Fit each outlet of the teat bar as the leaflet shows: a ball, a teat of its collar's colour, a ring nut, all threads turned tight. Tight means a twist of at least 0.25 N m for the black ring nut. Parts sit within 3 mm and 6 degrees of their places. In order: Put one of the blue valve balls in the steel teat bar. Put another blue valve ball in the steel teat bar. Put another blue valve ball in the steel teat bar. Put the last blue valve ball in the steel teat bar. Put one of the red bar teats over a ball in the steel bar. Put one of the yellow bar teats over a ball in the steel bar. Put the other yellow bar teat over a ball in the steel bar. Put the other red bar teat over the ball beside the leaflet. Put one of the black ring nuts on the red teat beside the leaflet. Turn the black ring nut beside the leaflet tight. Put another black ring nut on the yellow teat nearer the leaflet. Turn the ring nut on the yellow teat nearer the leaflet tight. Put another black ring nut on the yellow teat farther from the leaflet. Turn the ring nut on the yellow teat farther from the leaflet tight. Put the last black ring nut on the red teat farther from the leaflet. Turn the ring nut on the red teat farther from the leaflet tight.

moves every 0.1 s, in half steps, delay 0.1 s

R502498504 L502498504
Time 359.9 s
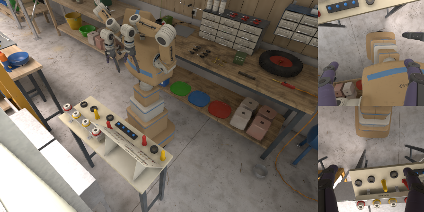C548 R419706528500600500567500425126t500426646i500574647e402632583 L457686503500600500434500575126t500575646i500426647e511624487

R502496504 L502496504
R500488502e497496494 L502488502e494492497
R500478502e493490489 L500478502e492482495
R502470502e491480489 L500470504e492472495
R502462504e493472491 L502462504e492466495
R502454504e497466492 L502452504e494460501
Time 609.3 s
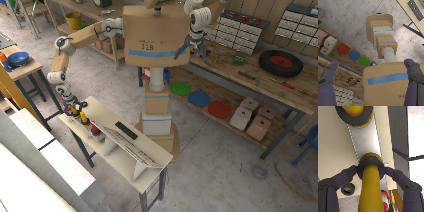C548 R358752455500600500414500450049t500467646i500533647e362651499 L541637454499596527400500495126t500575646i500426647e575566485

hold
hold
Rt500506499i500491498
R502496502500498500500t500499500i500499500
R502496504500494500500t500498500i500502500
R502496504500482500500t500497500i500504500
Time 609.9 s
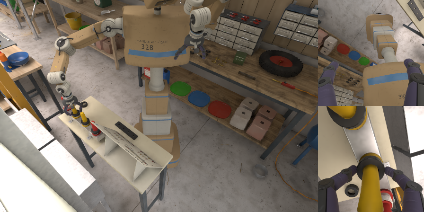C548 R358752455500600500414500449053t500464646i500534647e362651499 L541637454499596527400500495126t500575646i500426647e575566485

R502496504500448500500t500497500i500504500
R504496502500412500500
R504496502500394500500
R504496502500390500500t500499500
R502496502500388500500
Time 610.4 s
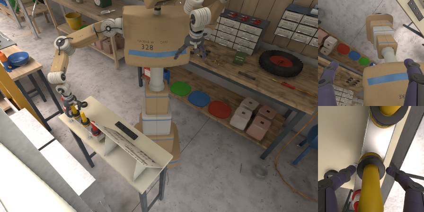C548 R358752455500600500473500404059t500461646i500538647e361650499 L541637454499596527400500495126t500575646i500426647e575566485

R502496502500390498500
R502496502500388500500
R502496502500388500500
R502496502500390500500
R504496504500392500500
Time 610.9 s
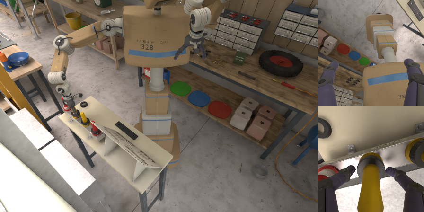C548 R358752455500600500560500420060t500461646i500538647e361649498 L541637454499596527400500495126t500575646i500426647e575566485

R504496502500388500500
R502496502500390500500
R502496502500388500500
R502496502500392500500
R504496502500390500500
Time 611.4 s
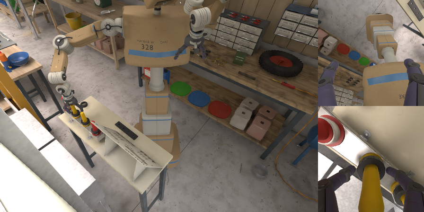C548 R358752455500600500598500520060t500461646i500538647e361647497 L541637454499596527400500495126t500575646i500426647e575566485

R502498504500392500500
R502496502498388500500
R502496502498390500500
R502496502500390500500
R502496502500388500500
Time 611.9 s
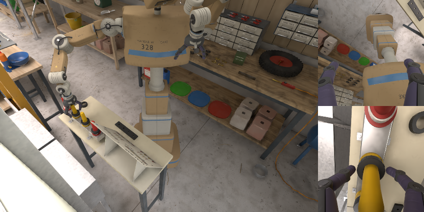C548 R358752455500600500544500590060t500461646i500538647e361646497 L541637454499596527400500495126t500575646i500426647e575566485

R502496502500392500500e501492490
R502496504500390502500
R502496502498388500500
R504498504500396500500
R504496502500436500500
